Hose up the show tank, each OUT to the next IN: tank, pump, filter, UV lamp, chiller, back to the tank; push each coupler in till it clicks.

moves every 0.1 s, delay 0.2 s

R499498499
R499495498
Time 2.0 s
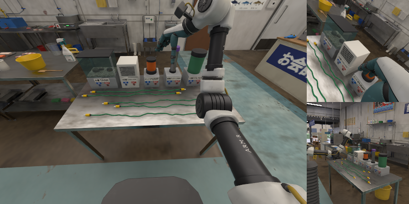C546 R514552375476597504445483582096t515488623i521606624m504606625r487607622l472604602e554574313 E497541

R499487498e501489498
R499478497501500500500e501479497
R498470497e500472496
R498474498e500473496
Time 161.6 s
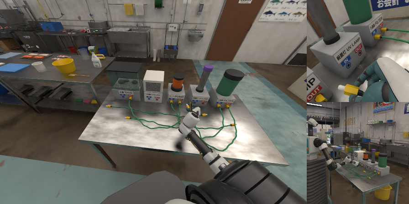C544 R575651387486560579599501516006t514532624i516561625m507545562r490543556l478542551e580629269 E476542

R525507513493519499500t501512497i501490497
R522508514491519500500t502514495i502488496
R517508515490515501500t501511497i501492498
R511508515490508501500t502513496i502489497
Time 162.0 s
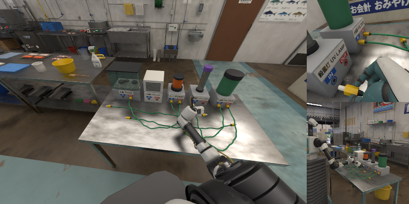C544 R587655392507568573599501489006t514532624i516561625m507545562r490543556l478542551e571629281 E476542

R506506511492503501500t502515495i502487495
R502502505t501512496i501488496
Rt502510497i501491497
hold
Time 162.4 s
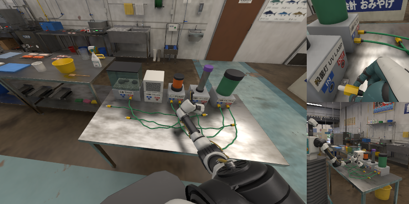C544 R590659396511576564598501482006t515532624i516561625m507545562r490543556l478542551e566627290 E476542

hold
Rt501511497
hold
R500498499
hold
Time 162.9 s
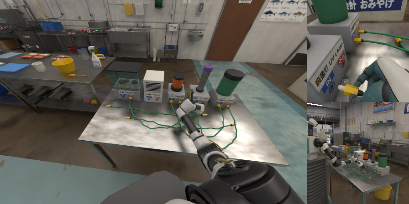C544 R590658396511576565598501482006t515532624i516561625m507545562r490543556l478542551e566627290 E476542

R500497498
hold
hold
hold
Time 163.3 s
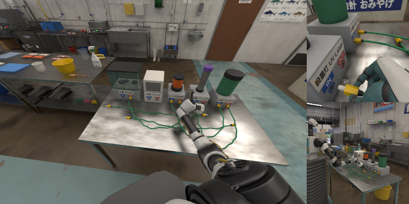C544 R591658396511575565598501482006t515532624i516561625m507545562r490543556l478542551e566627290 E476542

R501499504495499500500
R501499508491497501500
R501498510492497501500
R501498508494498500500
R501498507
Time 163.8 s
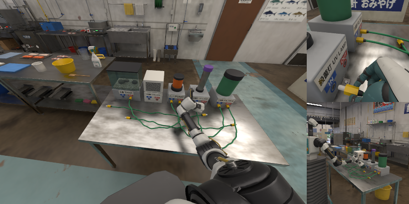C544 R591659398509580559599500484006t515532624i516561625m507545562r490543556l478542551e565626293 E476542

R500497506499500500500
R499497505
R499497505
R500497505
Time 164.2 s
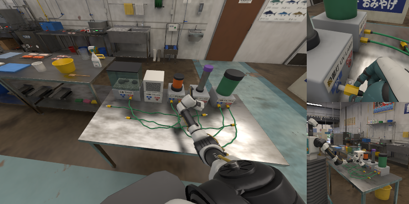C544 R591659401509583556599500485006t515532624i516561625m507545562r490543556l478542551e563624297 E476542

R500497506t503512496
R499496507t505514496i502488496
R499497506t506516495i502486495
R499497504t506518494i503483494
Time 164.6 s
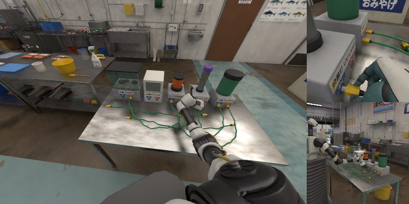C544 R591658403509583556599500485005t513533624i516562625m507545562r490543556l478542551e562622300 E476542

R499497503t505520493i503481493
Rt506522492i504479492
hold
hold
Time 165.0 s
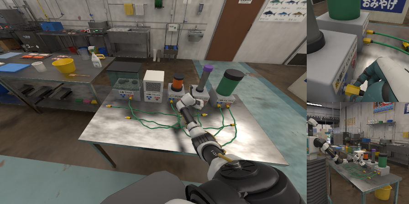C544 R591658404509583555599500485004t513534624i516561625m507545562r490543556l478542551e561622301 E476542

hold
R499497502t505516494i501484494
R500498501t502505499i500494499
R500498500t500499500i500501500
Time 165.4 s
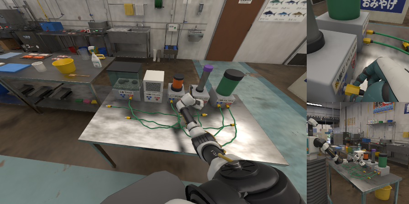C544 R591659404509583555599500485004t513534624i517561625m507545562r490543556l478542551e561622301 E476542

R500498499t500497500i501503500
R499499497505499499500t500496500i501504500
R499501494509498499500
R499502490511498499500t501497500m500500501r500499501l500500501
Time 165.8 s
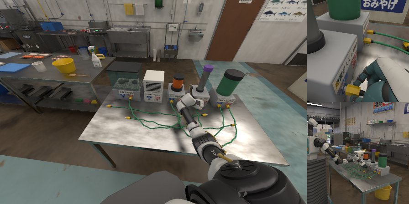C544 R592658404509582556599500485008t513531624i517564625m507545562r490543556l478542551e561622300 E476542

R500501489511498499500t502505501i498496500m499498512r500497511l501497509
R499501487511498498500t502505501
R498501486511499498500t501505500i499495500
R498499490507499499500t500499500i500494500
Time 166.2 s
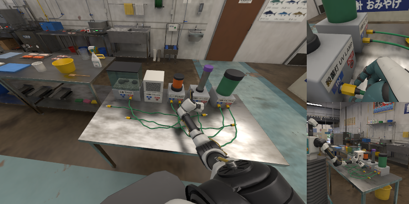C544 R591660401508573568599500488008t514530625i516564626m506543569r490541562l478540556e565626293 E476542

Rt500498500i500494500
R500498499i501494500
Ri501494500
Rt501509498i501492497m500500499r500500499
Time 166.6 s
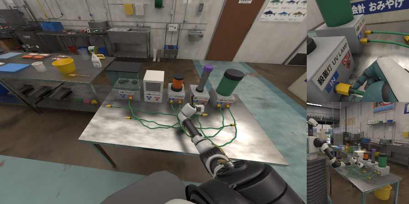C544 R591660399508567574599500489004t515531625i516557626m506543574r490540566l479539559e568628286 E476542

Rt502520494i503482492m500500497r500500497l500500498
Rt503529488i505473486
Rt504530487i506471485m500500497r500500497l501500497
R499497503m500500497r500500497
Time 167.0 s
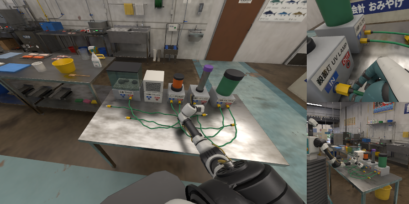C544 R591660399508567574599500489000t515535624i516555626m506543572r490540564l479539558e568628286 E476542

R499496507m500500497l501501497
R498495510m500500497r500500497
R498494512m500500497l500500498
R498495513m500500497r500500497l500500498
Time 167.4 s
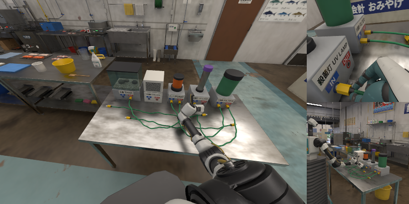C544 R591660400509568573599500488000t515536624i516555626m506544569r490540561l479540555e568628288 E476542

R498495513m500500497l500500498
Rm500500497r499501498l500501498
Rr499501498
Rm500501498l500501499
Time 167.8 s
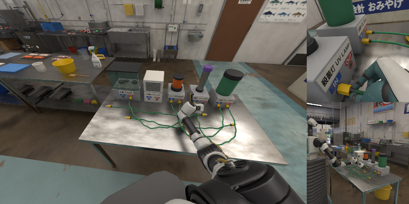C544 R591659402509568573599500488000t515536624i516556626m506544564r490541557l479541552e566627290 E476542

Rr500501499l500501499
hold
R498496507t503525490i505474487m500500501r500501500
R499497501500500500500t502510496i502490495m500499505r500499502l500500502
R500498499t501492500i500509499m500499509r500499506l501497505
R500497499t500485501i499516500m500499506r500499505l500498504
R498491495500499499500t500483501i499517500m500500502l500499503
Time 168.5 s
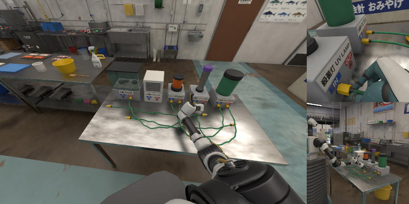C544 R591659401509568573599500488000t515536624i516556626m506544565r490542557l478542552e567628290 E476542

R494482489500498499500t500490501i499510501m500500502r500500502l500499503
R491476485500494500500t500497500r500500502l500500502
R488477484500487500500i500499500m500500502r500500502l500500502
R485482484499482500500t500501500m500500502r500500502l501500502
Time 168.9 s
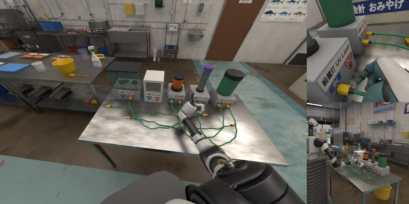C544 R590655398508568573600499490023t515520624i515573626m506544572r490540563l478539557e571628285 E476542

R483486485499479500500r500500502
R480488485499479500500
R478490485499479500500
R476491485499479500500
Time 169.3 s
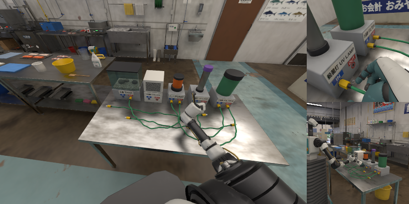C544 R584649393492569572599499512022t515521624i515572625m506543574r490540565l479539559e581626278 E476542

R475493486499480500500
R475495486499480500500
R474497487499479500500
R474498487499479500500
